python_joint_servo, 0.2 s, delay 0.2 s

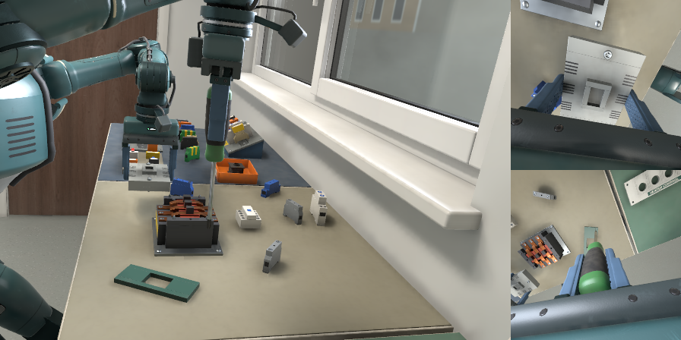R joints 134 46 -105 88 120 -108 -129, 436 -261 272, 0 1 -100, -14 -99 -1, 29. L joints 108 37 -95 125 105 -87 2, 334 104 77, 1 0 -100, -100 -9 -1, 84. Torso joints 244. Base. Camera 377 -850 402, 19 94 -29, 98 -16 12
right.servo_j([2.347, 0.806, -1.837, 1.534, 2.097, -1.888, -2.257])
right.gripper.move(0.029)
left.servo_j([1.888, 0.651, -1.663, 2.183, 1.829, -1.515, 0.031])
left.gripper.move(0.084)
torso.move(0.244)
base.move(0.000, 0.000, 0.000)

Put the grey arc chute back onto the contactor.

right.servo_j([2.347, 0.807, -1.837, 1.535, 2.097, -1.888, -2.256])
right.gripper.move(0.000)
left.servo_j([1.967, 0.498, -1.591, 1.978, 1.951, -1.593, -0.006])
left.gripper.move(0.074)
